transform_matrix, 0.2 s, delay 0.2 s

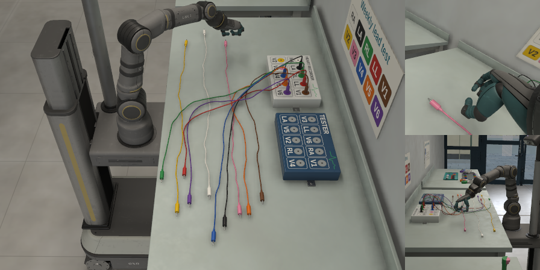R 426 337 939, 1 38 -92, 100 9 5, 10, tips 15 24 90, 15 56 91, 6 37 62. Base. Camera 333 -1155 1917, -1 69 -72, 100 1 -1
matrix: -0.099 0.995 0.010 0.426 0.919 0.087 0.384 0.337 0.381 0.047 -0.923 0.939; gripper: 0.010; thumb: 0.015 0.024 0.090; index: 0.015 0.056 0.091; middle: 0.006 0.037 0.062
base: 0.000 0.000 0.000

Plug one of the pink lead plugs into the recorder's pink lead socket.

matrix: -0.030 0.999 -0.021 0.405 0.866 0.037 0.499 0.364 0.499 -0.004 -0.867 0.887; thumb: 0.015 0.023 0.090; index: 0.015 0.055 0.091
